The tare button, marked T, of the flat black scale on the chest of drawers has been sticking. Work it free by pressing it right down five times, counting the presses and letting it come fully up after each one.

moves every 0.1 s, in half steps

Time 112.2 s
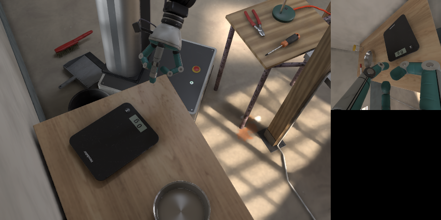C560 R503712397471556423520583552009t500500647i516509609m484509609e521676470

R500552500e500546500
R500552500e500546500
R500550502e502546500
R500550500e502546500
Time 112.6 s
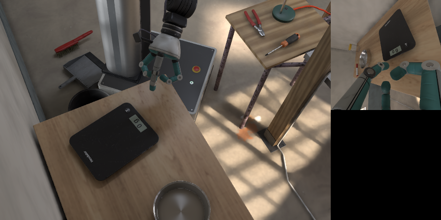C560 R503722397470556423520583552009t500500647i516509609m484509609e521686470

R500550500e500546500
R500548500e502546500
R500542500e502546502
R502530500e502536502
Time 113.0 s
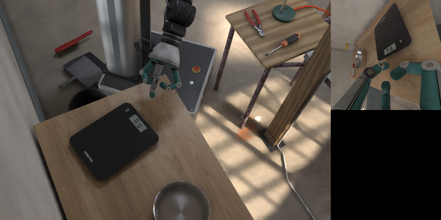C560 R503731397470555422520584551009t500500647i516509609m484509609e521696470

R500518500e502520502
R500504500
hold
hold
hold
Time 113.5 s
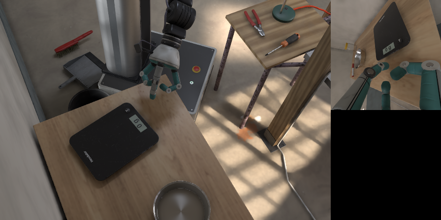C560 R503732397470554422520584551009t500500647i516509609m484509609e521699470

R465504491502502500500
R430508483506504499500
R420514480509504497500
R432518482511504496500
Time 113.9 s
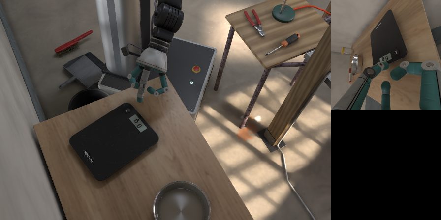C560 R492734395469557424521582553009t500500647i516509609m484509609e513699466

R451524487513504494500
R467528491517502492500
R484526496515500494500
R494522497513500494500
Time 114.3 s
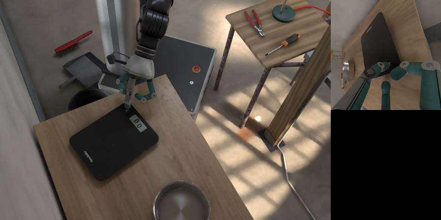C560 R485740392471566431526575561009t500500647i516509609m484509609e505699460

R500520500513500496500
R502516502511500496500
R502510502
hold
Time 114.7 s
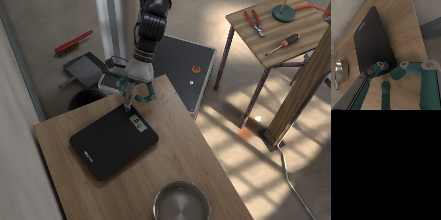C560 R485743393473572435528570566010t500498648i516509609m484509609e504699457

Rt500502499
Rt500502498
Rt500503498
R498504498502502500500
Rt500504498
R498506498502500498500
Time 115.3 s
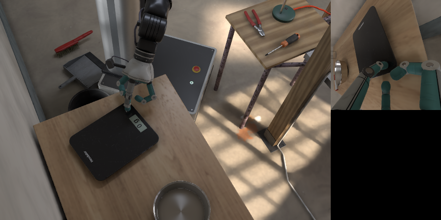C560 R485743393473572436528569566011t500498648i516509609m484509609e505699457

R498504498t500505497
R498494498495500503500t500506497
R499482496489500506500t500507497
R500476498485500506500
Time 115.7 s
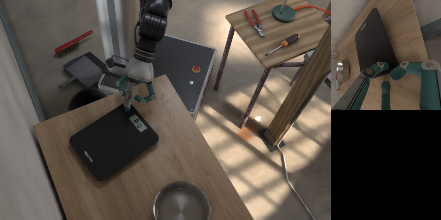C560 R485742393472569434527572564010t500502646i516509609m484509609e505699458

R502480500489500504500t500501500
R500496500498500502500t500497502
R500512500507500497500
R498522500513500494500
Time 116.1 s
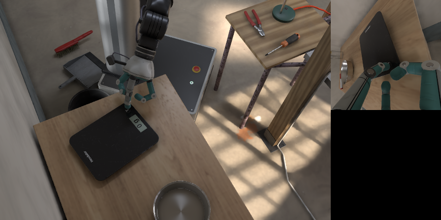C560 R485740393471567432526574562010t500501646i516509609m484509609e505699459

R500524500515500494500
hold
hold
R498494498496500501500
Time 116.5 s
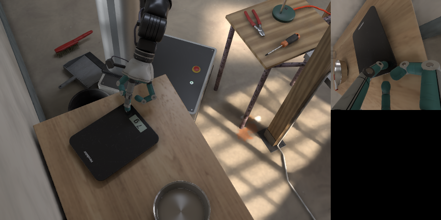C560 R485743393473572436528569566011t500497648i516509609m484509609e505699457

R499482496487500504500t500503498
R500476498485500506500t500503498
R502480500489500504500t500501499
R500498500500500502500
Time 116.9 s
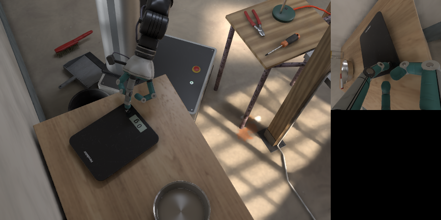C560 R485740393471566431526575561009t500501646i516509609m484509609e506699460

R498512500509500497500
R498520500513500494500
R500522500513500494500
R502514500509500495500
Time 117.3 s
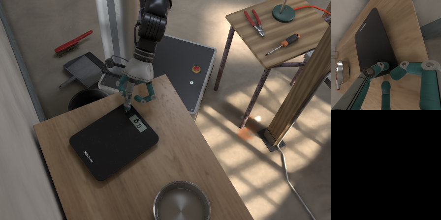C560 R485743393473571435528570566009t500500646i516509609m484509609e504699457

hold
R498494498495500503500
R498482498489500506500
R500476498485500506500t500503499
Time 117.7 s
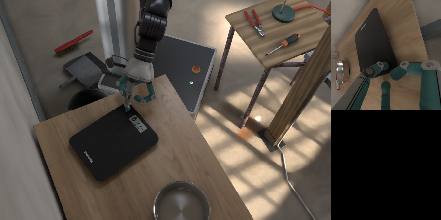C560 R485741393472569434527572564009t500500646i516509609m484509609e505699458

R502480500489500504500t500501500
R500498500498500500500
R500512500509500497500t500499500
R498522500513500494500t500499500
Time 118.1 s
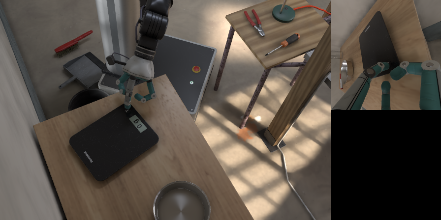C560 R485740393471567431526575561010t500501646i516509609m484509609e505699459

R500522500515500494500
R500514500
R500504500
R498494498494500501500t500503499
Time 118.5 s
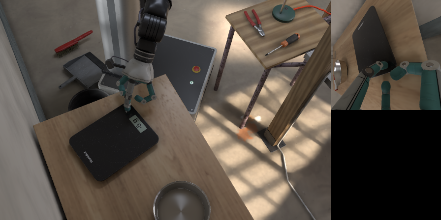C560 R485743393473572436528569566011t500497647i516509609m484509609e505699457

R498482498487500504500
R500476500485500506500t500503499
R502480500489500506500t500501500
R500498500500500502500
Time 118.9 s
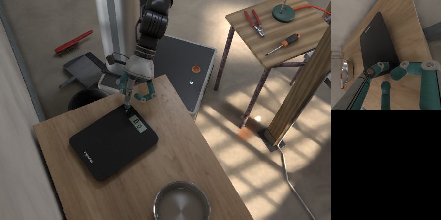C560 R485739393471566430526576560010t500501646i516509609m484509609e506699460

R500514498509500497500t500499500
R500522500513500494500
R500522500513500494500
R500514502509500495500
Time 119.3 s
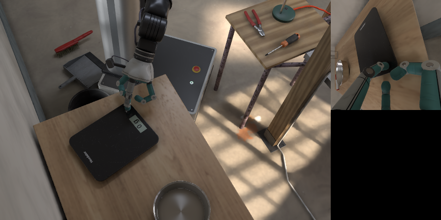C560 R485743393473571436528570566009t500499646i516509609m484509609e505699457

R500504500502500498500
R498494498495500503500
R499480496487500506500
R500470500483500508500t500503500
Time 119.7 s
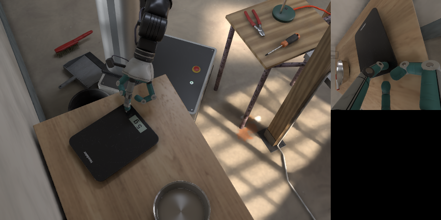C560 R485741392472569433527572564010t500499646i516509609m484509609e505699458

R502468502481500507500t500501500
R502478500
hold
R500498500
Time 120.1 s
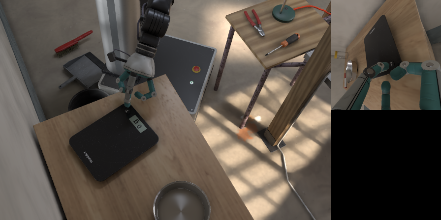C560 R485737392470562428524579557009t500500647i516509609m484509609e506699462

R500498500500500500500
hold
R500490500e500492500
R500476500e500476500
R500460502e502462500
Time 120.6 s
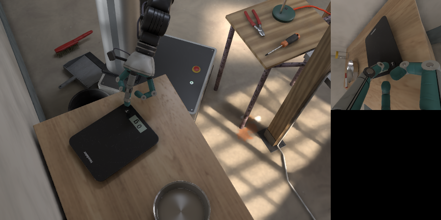C560 R485735392470562428524579557009t500500647i516509609m484509609e506697462

R500448500e502456502
R500440500e503454507
R500442500e503454505
R500444500e502454502
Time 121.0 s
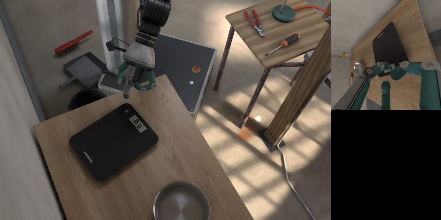C560 R485724393469560427524580556009t500500647i516509609m484509609e507687462

R500448500e502454500
R500450500e500454500
R500454500e500454498
R500464500e499458496
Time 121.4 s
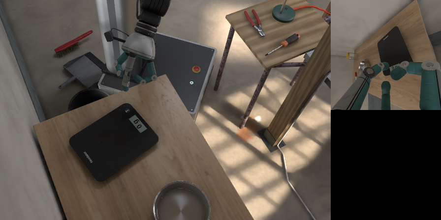C560 R485715392469561427524580556009t500500647i516509609m484509609e507677462

hold
R500496500
hold
hold
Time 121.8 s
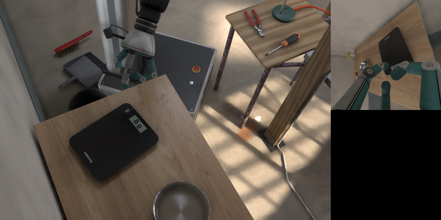C560 R485712393470562428524579557009t500500647i516509609m484509609e506674462

hold
Rt500497502i501501503m499500503
Rt500478507i507504519m493504519
Rt500455509i527515536m473515536
Rt500436503i547527535m453527535
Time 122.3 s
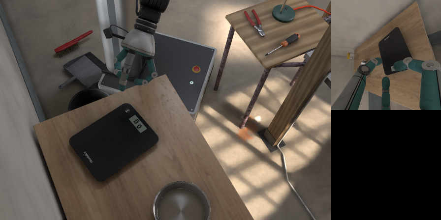C560 R485712393470562428524579557049t500471655i529517636m471517635e506674462

Rt500442496i545526521m455526521
Rt500462493m471517505
Rt500479493i515509498m485509498
hold
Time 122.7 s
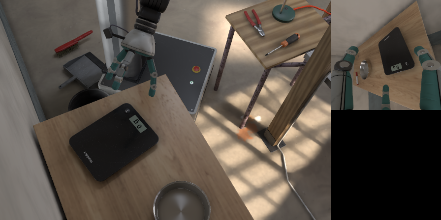C560 R485712393470562428524579557139t500423649i568539648m433539648e506674462

hold
hold
hold
hold
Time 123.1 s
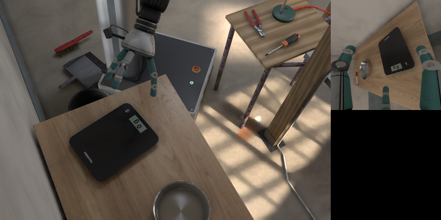C560 R485712393470562428524579557142t500418647i571541647m429541647e506674462

hold
hold
hold
hold
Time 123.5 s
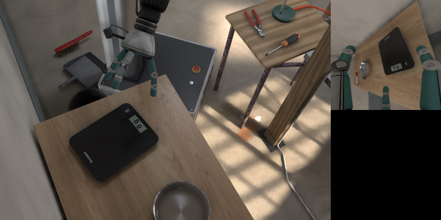C560 R485712393470562428524579557142t500418647i571541647m429541647e506674462

hold
hold
hold
hold
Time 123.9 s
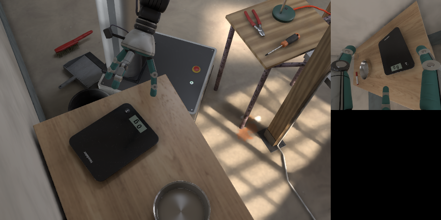C560 R485712393470562428524579557142t500418647i571541647m429541647e506674462

done
